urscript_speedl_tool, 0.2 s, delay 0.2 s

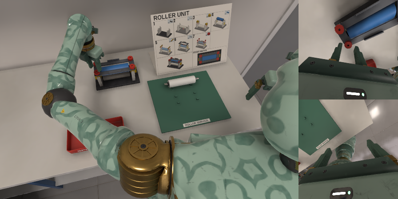R 426 517 325, 0 100 0, 99 0 -16, 110. L -245 581 534, 0 100 0, 89 0 -46, 37. Base. Camera 1584, 0 85 53, 100 0 0

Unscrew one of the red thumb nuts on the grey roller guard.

speedl(in_tool([0.000, 0.000, 0.000, 0.00, 0.00, 0.00]), a=5) # right
rq_move(0) # right
speedl(in_tool([-0.003, 0.004, 0.049, 0.00, 0.00, 0.00]), a=5) # left
rq_move(169) # left
set_base([0.000, 0.000, 0.00])
